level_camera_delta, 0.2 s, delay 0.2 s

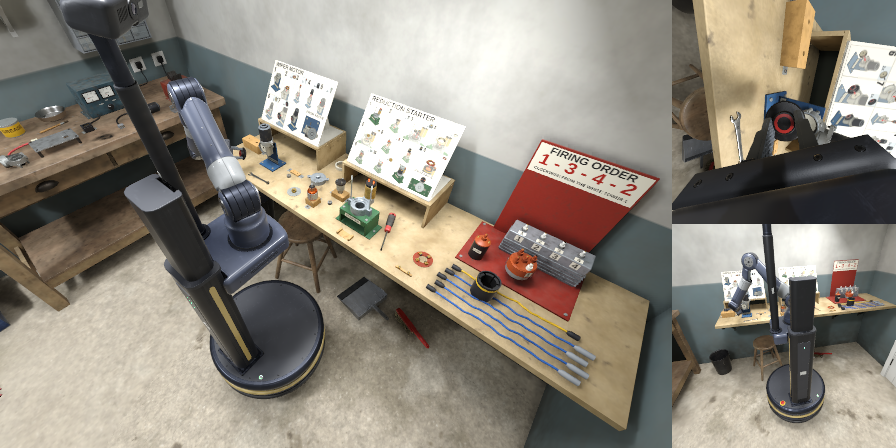R -460 835 1256, 51 53 67, 0 -79 62, 30. Base. Camera 1771, 0 73 69, 100 0 0

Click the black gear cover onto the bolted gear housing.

R548501497509465453470 B500500500
